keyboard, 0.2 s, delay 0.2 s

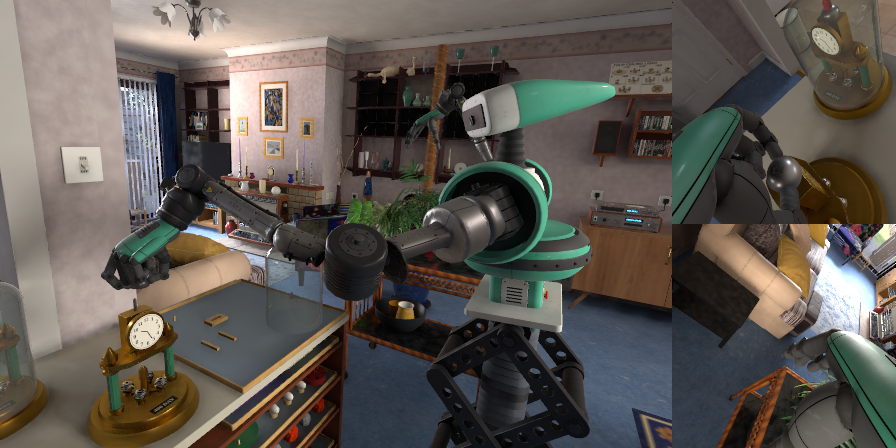R 326 10 1416, 1 100 1, -85 1 52, 96, tips 15 -12 123, 21 106 124, 4 106 125, -13 107 122, -28 104 102. L -353 281 640, -8 99 10, 72 -1 69, 16, tips 17 -25 107, 17 -67 108, 6 -45 63, -10 -42 56, -22 -41 51. Base. Camera 1332, 1 22 97, 100 -4 0

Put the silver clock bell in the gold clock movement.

L> f2 s2 x15
